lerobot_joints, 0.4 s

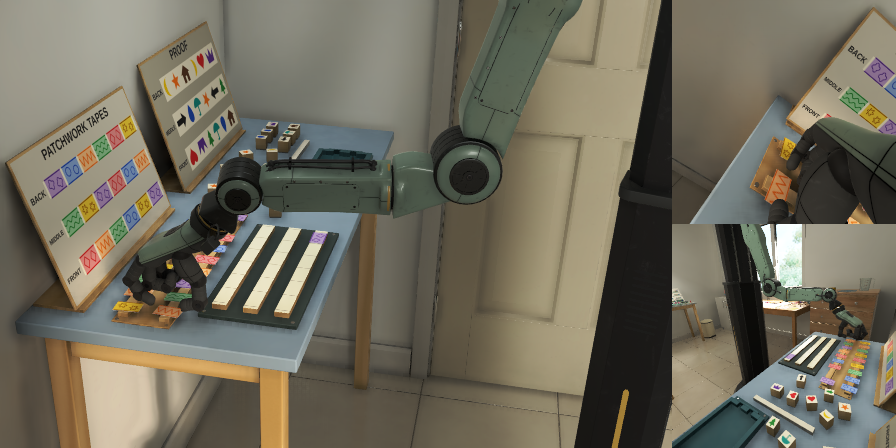R joints -26 9 79 -11 -52 18, 598 236 817, 1 0 -100, 98 20 1, 27, tips 22 25 128, 22 88 130, 8 53 89, -13 48 79. Torso joints 772. Base. Camera -183 1212 1565, 40 -81 -43, -89 -45 3
{"j1.pos": -25.7, "j2.pos": 9.2, "j3.pos": 79.4, "j4.pos": -11.0, "j5.pos": -52.5, "j6.pos": 18.0, "grip.pos": 23, "thumb_x.pos": 21.9, "thumb_y.pos": 24.5, "thumb_z.pos": 128.4, "index_x.pos": 22.1, "index_y.pos": 87.7, "index_z.pos": 130.0, "middle_x.pos": 7.8, "middle_y.pos": 52.6, "middle_z.pos": 89.4, "ring_x.pos": -13.5, "ring_y.pos": 48.5, "ring_z.pos": 79.4, "t1.pos": 771.7, "forward.pos": 0.0, "left.pos": 0.0, "turn_left.pos": 0.0}

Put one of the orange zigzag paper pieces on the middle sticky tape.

{"j1.pos": -25.7, "j2.pos": 9.5, "j3.pos": 77.2, "j4.pos": -11.3, "j5.pos": -50.5, "j6.pos": 18.5, "grip.pos": 23, "thumb_x.pos": 21.8, "thumb_y.pos": 24.4, "thumb_z.pos": 128.4, "index_x.pos": 22.0, "index_y.pos": 87.5, "index_z.pos": 130.1, "middle_x.pos": 7.8, "middle_y.pos": 52.7, "middle_z.pos": 88.9, "ring_x.pos": -13.5, "ring_y.pos": 48.3, "ring_z.pos": 79.1, "t1.pos": 771.6, "forward.pos": 0.0, "left.pos": 0.0, "turn_left.pos": 0.0}
